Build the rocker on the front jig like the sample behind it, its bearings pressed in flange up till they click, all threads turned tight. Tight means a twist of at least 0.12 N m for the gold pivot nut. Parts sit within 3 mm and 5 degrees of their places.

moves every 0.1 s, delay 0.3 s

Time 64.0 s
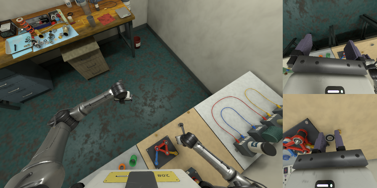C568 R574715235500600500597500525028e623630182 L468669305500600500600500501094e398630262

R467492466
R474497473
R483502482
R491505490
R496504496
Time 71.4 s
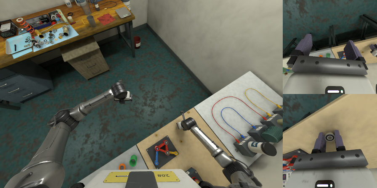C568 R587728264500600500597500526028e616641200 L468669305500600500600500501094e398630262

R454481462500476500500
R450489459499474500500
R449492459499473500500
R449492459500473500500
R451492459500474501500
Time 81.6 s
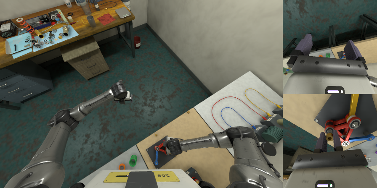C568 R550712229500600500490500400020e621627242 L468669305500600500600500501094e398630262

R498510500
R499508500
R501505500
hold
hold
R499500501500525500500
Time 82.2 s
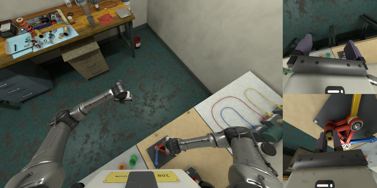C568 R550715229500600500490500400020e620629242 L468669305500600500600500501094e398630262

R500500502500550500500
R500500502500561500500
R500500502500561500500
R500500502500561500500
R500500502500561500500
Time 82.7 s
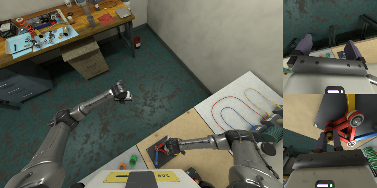C568 R550716229500600500457500410020e621630237 L468669305500600500600500501094e398630262

R501500502500561500500
R501500502500561500500
R501500501500562500500
R501500501500562500500
R501500501500562500500
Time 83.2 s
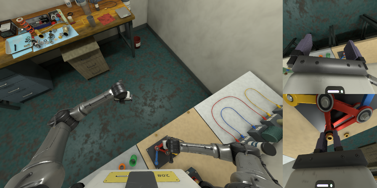C568 R550716229500600500400500499020e623633221 L468669305500600500600500501094e398630262

R501500501500561500500
R501500501500561500500
R501500500500561500500
R501500500499562500500
R501500500499561500500
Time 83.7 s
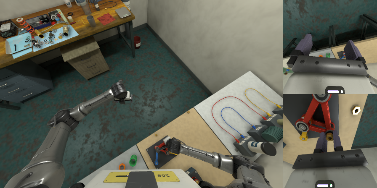C568 R551716229500600500456500590020e622636206 L468669305500600500600500501094e398630262

R500500500500561500500
R500500500500561500500
R500500500499562500500
R500500500499561500500
R499500500499561500500
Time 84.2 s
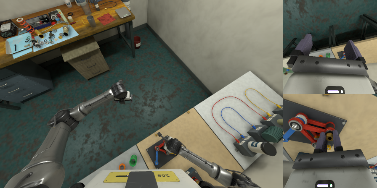C568 R551716229500600500562500579020e614640187 L468669305500600500600500501094e398630262

R499500501500561500500
R499500501500561500500
R499500501500561500500
R499500501500561500500
R499500502500561500500
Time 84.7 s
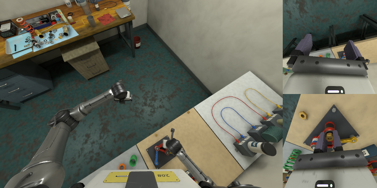C568 R550716228500600500598500478020e595643166 L468669305500600500600500501094e398630262

R499500502500561500500
R499500502500557500510e434497494
R499500502500536500509
R499500501500513500500
hold
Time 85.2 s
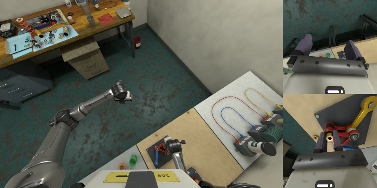C568 R550716229500600500523500403020e560643152 L468669305500600500600500501094e398630262

hold
hold
R500500501500496500500
R501500501500475500500
R502499501500452500500
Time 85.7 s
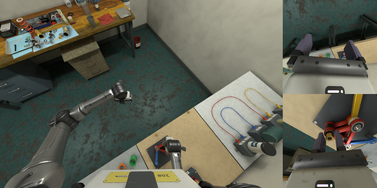C568 R550716229500600500491500400029e550642152 L468669305500600500600500501094e398630262

R503499500500441500500e572503510
R501500500500438501500
R500500500500438501500
R500500500500438500500
R500500500500439500500
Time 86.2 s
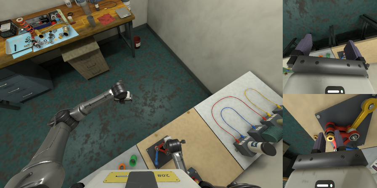C568 R550716229501600500545500411029e569644154 L468669305500600500600500501094e398630262

R500500500500439500500
R500500500499439501500
R500500500499439501500
R500500500500439500500
R499500500500439500500
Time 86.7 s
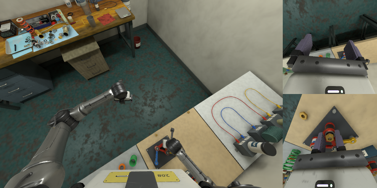C568 R550716229501600500600499503029e599642170 L468669305500600500600500501094e398630262

R499500500500439501500
R500500501500439501500
R501500500500439500500
R500500500500439500500
R499500500500439500500
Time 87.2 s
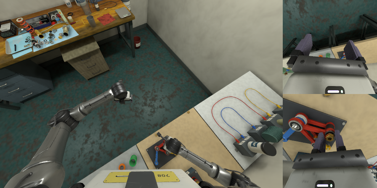C568 R550716229500600500540500591029e616639191 L468669305500600500600500501094e398630262

R500500500500439500500
R500500500499439500500
R500500500499439500500
R500500500500439501500
R500500500500439501500
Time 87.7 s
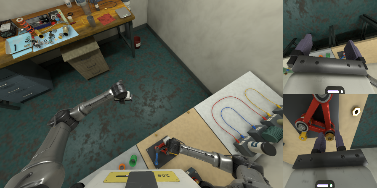C568 R550716229500600500435500576029e622636209 L468669305500600500600500501094e398630262

R500499500500439500500
R499500500500438500500
R499500500500438500500
R500500500500439500500
R500500501500439500500
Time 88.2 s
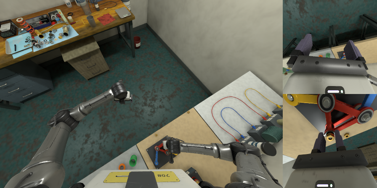C568 R550716229500600500403500475029e623633225 L468669305500600500600500501094e398630262

R500500500500443500486
R500500500499464500500
R500500500499486500500
hold
hold
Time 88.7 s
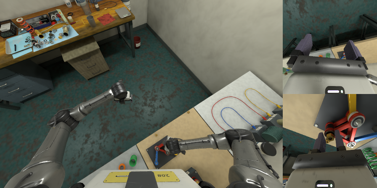C568 R550716229500600501479501402029e620629241 L468669305500600500600500501094e398630262

hold
R500500501500501500492
hold
hold
R500500501500525500500
R500500501500550500500
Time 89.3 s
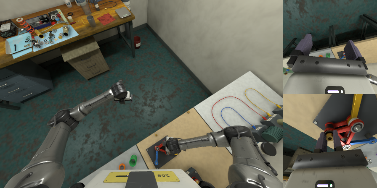C568 R550716229500600500491500400020e620629243 L468669305500600500600500501094e398630262

R500500501500561500500
R500500501500561500500
R500500501500561500500
R500500501500562500500
R500500501500561500500
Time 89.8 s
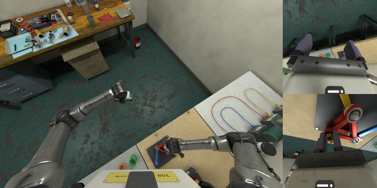C568 R550716229500600500438500421020e622631234 L468669305500600500600500501094e398630262

R500500501500561500500
R500500501500561500500
R500500501499562500500
R500500501499561500500
R500500501500561500500
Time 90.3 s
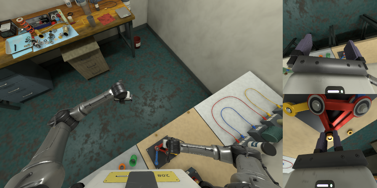C568 R550716229500600500402500521020e623634219 L468669305500600500600500501094e398630262

R500500501500561500500
R500500501499562500500
R500500501499561500500
R500500501499561500500
R500500501499561500500
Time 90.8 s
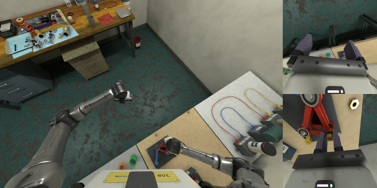C568 R550716229500600500477500597020e621637203 L468669305500600500600500501094e398630262

R500500501499562500500e474508459
R500500501500562500500
R500500501500561500500
R500500501500561500500
R500500501500561500500
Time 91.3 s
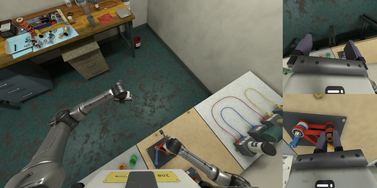C568 R550716229500600500578500563020e611641183 L468669305500600500600500501094e398630262

R500500502500561500500
R500500502500561500500
R500500502500561500500
R500500502500561500500e436500480
R500500502500561500500
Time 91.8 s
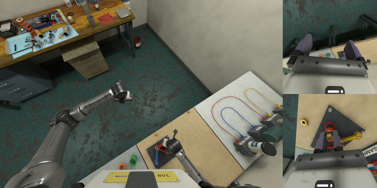C568 R550716229500600500590500457020e589643162 L468669305500600500600500501094e398630262

R500500501500557500510
R500500501500536500509
R500500501500514500500
hold
hold
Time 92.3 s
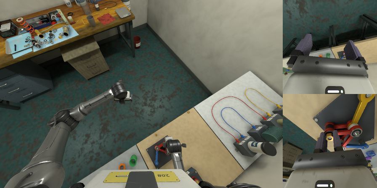C568 R550716229500600500503500400020e554643152 L468669305500600500600500501094e398630262

hold
R500500500500495501500
R500500501500474500500e534503501
R500499501500452500500
R501499500500441500500
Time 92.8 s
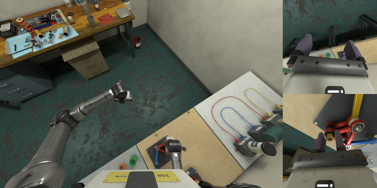C568 R550716229500600500490500401029e549642152 L468669305500600500600500501094e398630262

R500500500500439500500e570501519
R499500500500438500500
R501500500500438501500
R500500499499439501500
R500500500500439500500
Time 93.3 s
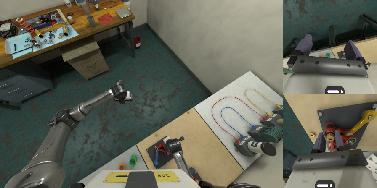C568 R550716229500600500564500423029e576644156 L468669305500600500600500501094e398630262

R500500500500439500500
R500500500500439501500
R500500500499439501500
R500500500500438500500
R500500500500439500500
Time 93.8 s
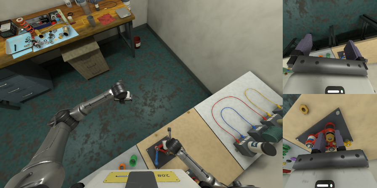C568 R550716229501600500597499525029e604642174 L468669305500600500600500501094e398630262

R500500500500439500500
R500500500500439500500
R500500500500439500500
R499500500499439501500
R500500501499439500500
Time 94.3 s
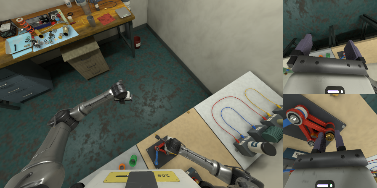C568 R550716229500600500519500598029e618638195 L468669305500600500600500501094e398630262

R500500501500439500500
R500500500500438501500
R500500500500438501500
R500500500500439500500
R499500500500439500500
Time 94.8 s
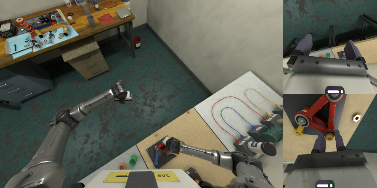C568 R550716229500600500420500560029e622635213 L468669305500600500600500501094e398630262

R499500500500439500500
R500500500500439500500
R500500500500439500500
R500499500500439500500
R500499500500443500486
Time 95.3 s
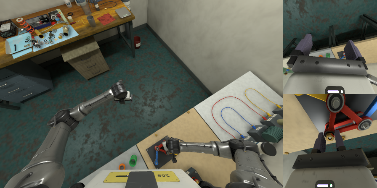C568 R550716229500600500411500454029e623632229 L468669305500600500600500501094e398630262

R500500500499463500500
R500500500499486500500
hold
hold
R500500501
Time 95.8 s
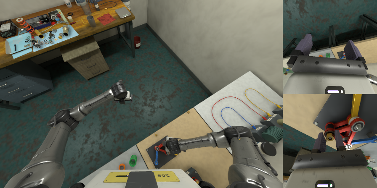C568 R550716229500600500489500401029e619629243 L468669305500600500600500501094e398630262

hold
R500500501500500500492
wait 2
R500500501500525500500
R500500501500550500500
R500500501500561500500
R500500501500562500500
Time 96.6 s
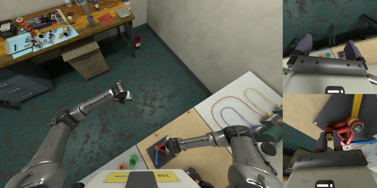C568 R550716229500600499491500400020e619629243 L468669305500600500600500501094e398630262

R500500501500561500500
R500500501500561500500
R500500501500561499500
R500500501500562499500
R500500501500562500500
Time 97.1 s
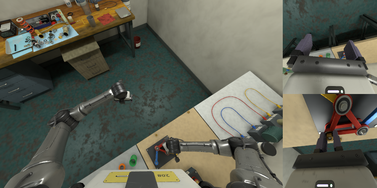C568 R550716229500600500410500456020e623632228 L468669305500600500600500501094e398630262

R500500501500561500500
R500500501500561500500
R500500501500561500500
R500500501499562500500
R500500501499561500500
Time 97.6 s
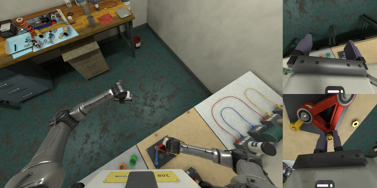C568 R550716229500600500421500562020e623635213 L468669305500600500600500501094e398630262

R500500501499561500500
R500500501499561500500
R500500501499562500500
R500500501499561500500e475507459
R500500501500561500500
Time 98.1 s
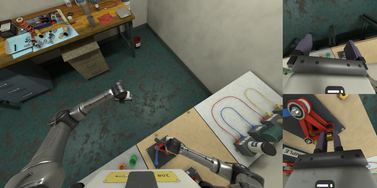C568 R550716229500600500521500598020e618638196 L468669305500600500600500501094e398630262

R500500501500561500500
R500500501500562500500
R500500501500561500500
R500500501500561500500
R500500501500561500500
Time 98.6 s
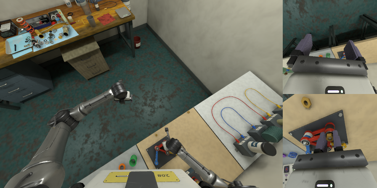C568 R550716229500600500597500523020e604642174 L468669305500600500600500501094e398630262

R500500501500561500500e440502474
R500500501500561500500
R500500501500561500500
R500500501500557500510e435497493
R500500501500536500509
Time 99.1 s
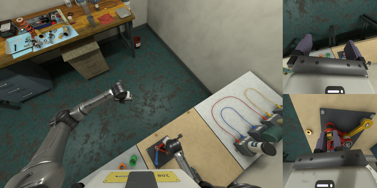C568 R550716229500600500563500422020e576644156 L468669305500600500600500501094e398630262

R500500501500513500500
hold
hold
hold
R499500500500496500500
